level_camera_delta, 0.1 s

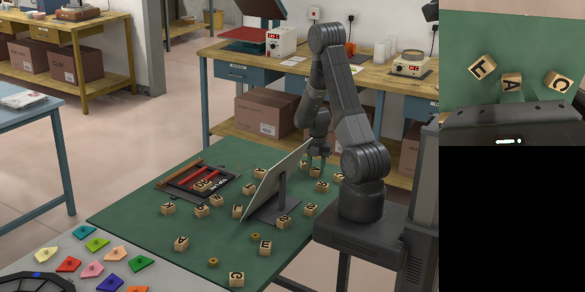R 366 995 1835, 0 100 0, 88 0 -47, 41. Base. Camera 1024, -1 43 90, 100 2 0

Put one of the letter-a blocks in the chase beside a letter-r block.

R499485500500500500489 B500500500
